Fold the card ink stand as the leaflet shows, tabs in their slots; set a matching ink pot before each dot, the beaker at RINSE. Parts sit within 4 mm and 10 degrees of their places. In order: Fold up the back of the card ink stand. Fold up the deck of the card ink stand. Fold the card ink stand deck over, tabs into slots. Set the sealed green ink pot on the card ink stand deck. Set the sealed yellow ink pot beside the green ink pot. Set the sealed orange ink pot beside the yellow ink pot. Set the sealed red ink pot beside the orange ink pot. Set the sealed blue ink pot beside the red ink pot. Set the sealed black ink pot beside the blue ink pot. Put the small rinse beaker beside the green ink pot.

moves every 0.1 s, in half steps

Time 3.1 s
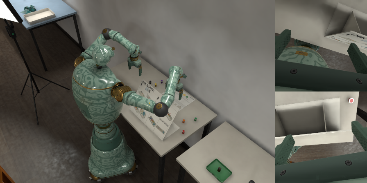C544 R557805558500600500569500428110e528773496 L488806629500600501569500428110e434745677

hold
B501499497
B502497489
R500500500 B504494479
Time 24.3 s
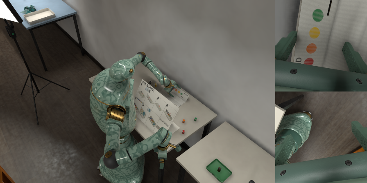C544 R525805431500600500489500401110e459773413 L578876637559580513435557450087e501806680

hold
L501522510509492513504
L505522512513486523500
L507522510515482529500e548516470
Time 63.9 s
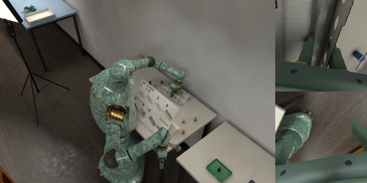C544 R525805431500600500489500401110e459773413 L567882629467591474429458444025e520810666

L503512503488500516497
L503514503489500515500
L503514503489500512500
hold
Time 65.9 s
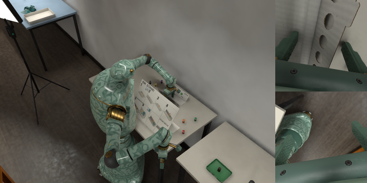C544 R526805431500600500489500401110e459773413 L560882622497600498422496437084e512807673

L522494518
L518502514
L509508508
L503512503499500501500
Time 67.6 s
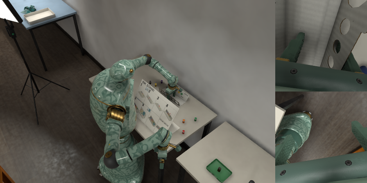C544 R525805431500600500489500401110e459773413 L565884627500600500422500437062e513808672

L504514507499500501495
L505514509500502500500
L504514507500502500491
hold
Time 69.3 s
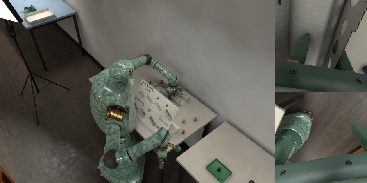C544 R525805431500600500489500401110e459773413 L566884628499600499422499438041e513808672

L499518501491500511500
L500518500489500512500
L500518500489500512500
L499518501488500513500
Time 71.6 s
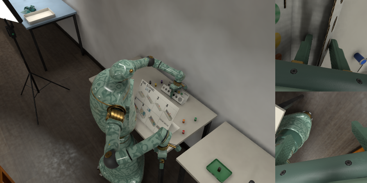C544 R525805431500600500489500401110e459773413 L567882629472593477427464442033e519809667

L501516501491502511496
L501516501492502509500
L500516500494500508497
L499516501497500505496
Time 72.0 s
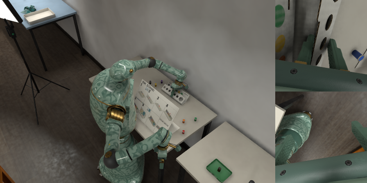C544 R525805431500600500489500401110e459773413 L568882629466590472430456444027e521810665

hold
hold
L492512497501502499500
L488508495503502497505
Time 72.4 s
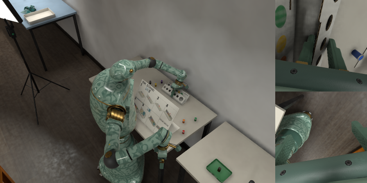C544 R526805431500600500489500401110e459773413 L568882630466590472430456444025e521810665

L483506493503502497500
L483506493503500497512
L484506491503500497500
L485506492503500497511
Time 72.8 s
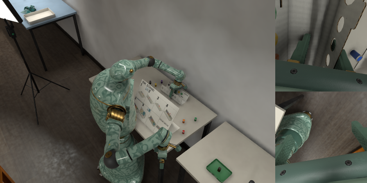C544 R526805431500600500489500401110e459773413 L566881628469592475428460443041e519809667

L484506491503502497500
L486502494503502497512
L486476494503500500500
L494448500503500500516
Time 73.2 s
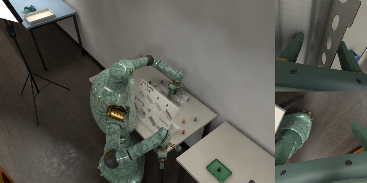C544 R526805431500600500489500401110e459773413 L563879626472593477427464442064e517807670

L500426503
L505422506500500500530
L513438512
L527462521
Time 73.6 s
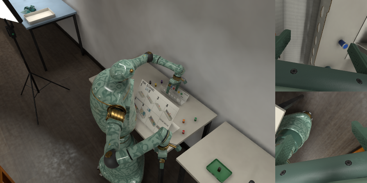C544 R526805431500600500489500401110e459773413 L565864628472594478427465442110e517801672

L550484538
L564498550
L546502537
hold
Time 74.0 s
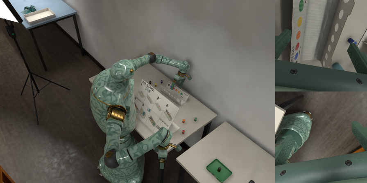C544 R526805431500600500489500401110e459773413 L576862636471593477427463442110e522801667

hold
hold
hold
L499512501499502499500
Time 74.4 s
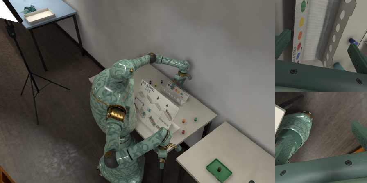C544 R526805431500600500489500401110e459773413 L576862636472593478427464442110e522801667

L497522500
L490530495494500505500
L488534489489500512500
L484542488491500511500
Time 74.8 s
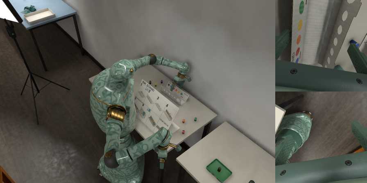C544 R526805431500600500489500401110e459773413 L574868635468591474428459444110e523804666

L482546486497500505500
L501500499500500500500
hold
L500500500
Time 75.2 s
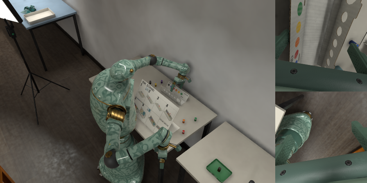C544 R526805431500600500489500401110e459773413 L574869635467591474428458444110e523804665

hold
hold
L496508498
L492518494
L488528489
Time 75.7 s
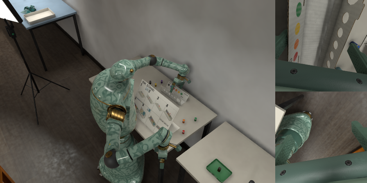C544 R526805431500600500489500401110e459773413 L573871634467591474428458444110e523805665

L486530491
L489528494
L492524497501498499500
L495518497503498497500
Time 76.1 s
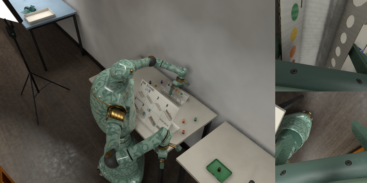C544 R526805431500600500489500401110e459773413 L571877633468591474428459444110e521808665

L496512498503500497495
L496506498504500496500
L495506497504500496492
L495506497502500496493
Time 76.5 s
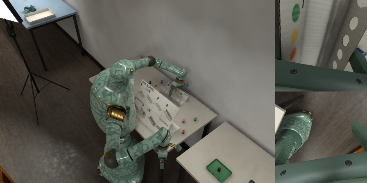C544 R526805431500600500489500401110e459773413 L570879632471593477427462443098e520808666

L495504497500500497492
L495502497499500501500
L495500497497500505492
L496500496495500507500
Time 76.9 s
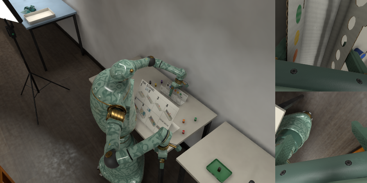C544 R526805431500600500489500401110e459773413 L569879631469592476428461443084e520808667

L497500497494500508493
L499502499494500508500
L501502501494500505492
L503504503
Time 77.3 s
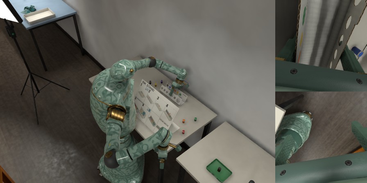C544 R526805431500600500489500401110e459773413 L569879631465589472430455445068e521809665

L503502503499500501492
L504504504
L505504503500500500493
L507506505502500496500
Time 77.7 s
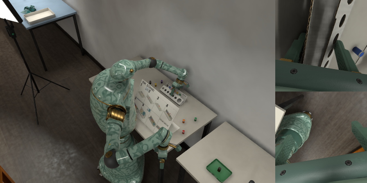C544 R526805431500600500489500401110e459773413 L570880632464589472430454445053e522810664

L504506504505500493500
L503504503504500496503
hold
hold
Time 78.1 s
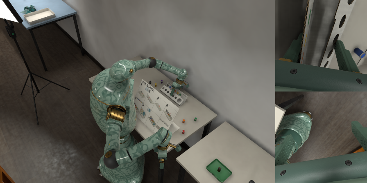C544 R526805431500600500489500401110e459773413 L570880632466590473429457444056e522810664

L503504503500500497492
hold
L501502501500500500497
L499500501
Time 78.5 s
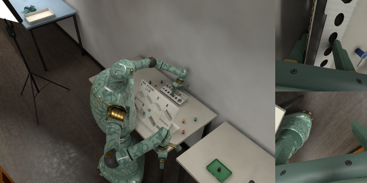C544 R526805431500600500489500401110e459773413 L571881632466590473429457444045e522810664

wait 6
L499500501
hold
hold
hold
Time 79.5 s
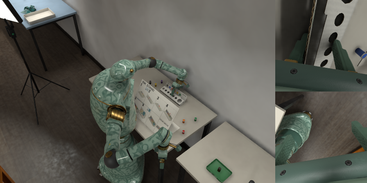C544 R526805431500600500489500401110e459773413 L570881633467590473429457444045e522810664

L499498501509502489500
L500496503518502478497
L500494503521502473496
L500494503521500473500
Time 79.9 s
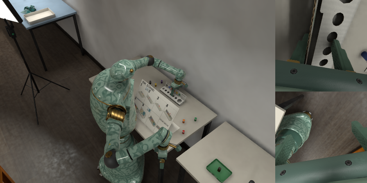C544 R526805431500600500489500401110e459773413 L571880633481597485423476441041e518808668

L500494503520500471500
L500496500520500474500
L500496500512500484500
L500498500505500493500
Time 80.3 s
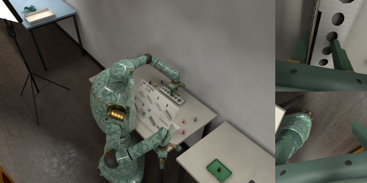C544 R526805431500600500489500401110e459773413 L571879633496600496421494439041e514806672

hold
L500502500500500500497
L499502499500500500496
hold
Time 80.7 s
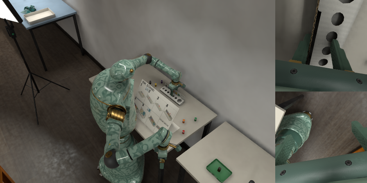C544 R526805431500600500489500401110e459773413 L571879633496600497421495439038e514806672

L499502501500500500497
hold
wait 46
L500504500
hold
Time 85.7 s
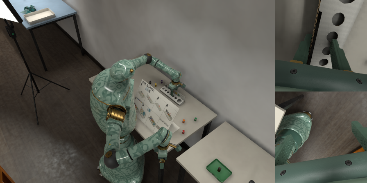C544 R526805431500600500489500401110e459773413 L571879633496600497421495439036e514806672

L500506500
L500508500
L500510500
L499510501
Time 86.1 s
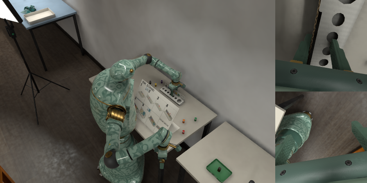C544 R526805431500600500489500401110e459773413 L571879633496600496421495439036e514806672

L499510501
L499510501
L500510500500500500497
L500510500500500500496
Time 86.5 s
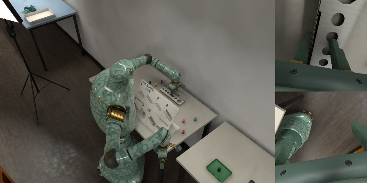C544 R526805431500600500489500401110e459773413 L571880633496600496421494439035e514806672

L499508501
hold
hold
hold
hold
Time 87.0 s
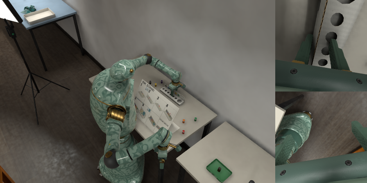C544 R526805431500600500489500401110e459773413 L571880633496600496421494439032e514806672

L500500500500500500500
hold
hold
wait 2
L500502500
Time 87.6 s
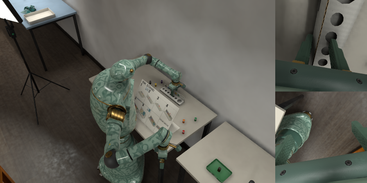C544 R526805431500600500489500401110e459773413 L571880633496600496421494439032e514806672

L500502500501500499500
hold
hold
L500498500500500500503
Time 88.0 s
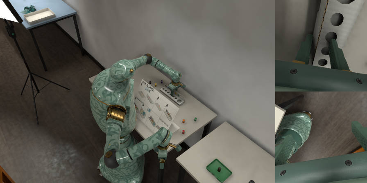C544 R526805431500600500489500401110e459773413 L571880633496600497421495439032e514806672

L501490501500500500512
L504478504
L504466504501500499504
L503452503503500497500
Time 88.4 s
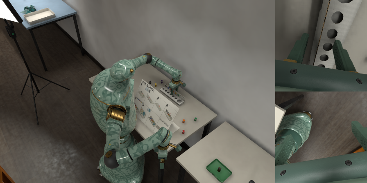C544 R526805431500600500489500401110e459773413 L572874634496600497421496439048e514805673

L501444501503500495500
L499448499503502495500
L496458498504500496500
L497476500
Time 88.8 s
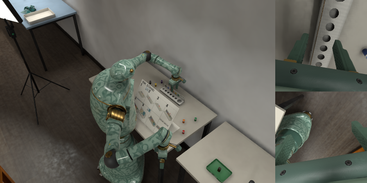C544 R526805431500600500489500401110e459773413 L572864633500600500421500439048e513800675

hold
L500500500
hold
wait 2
R499494501 L500494500
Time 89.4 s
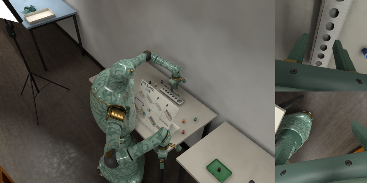C544 R526805431500600500489500401110e459773413 L572864633500600500421500438048e513800675

R497480500e503494500 L500480500e496488498
R497462500e504482499 L500462500e493474498
R496452498e504472499 L497450500499500499500e493466495
R497452500e504468502 L497454500e493464495
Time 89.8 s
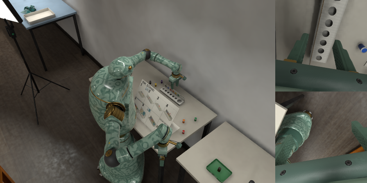C544 R525797431500600500489500401110e460770413 L572856633501600500421500439048e512796674

R500462500e503466500 L500462500e497464494
R503478500e503480500 L501478501e499478496
Re503498497 L500494500
hold
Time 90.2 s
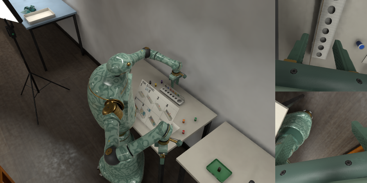C544 R526793431500600500489500401110e461765413 L572852633500600500421500439048e511791673

hold
hold
hold
B500500495
B500500482
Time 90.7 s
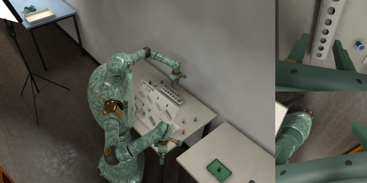C544 R525793430500600500488500401110e460766413 L573852632500600500420500439048e512791673

B500500464
B500500448
B500500440
R499500499 B500500441
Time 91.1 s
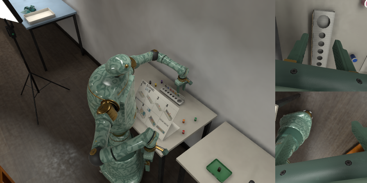C544 R505793420500600500473500404110e441766413 L583852612500600500412500452048e528791664

L499500502 B500500449
B500500464
B500500483
hold
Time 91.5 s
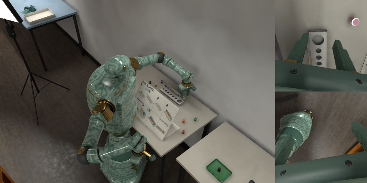C544 R493793416500600500465500406110e426766415 L588852601500600500408500460048e540791654

hold
hold
hold
hold
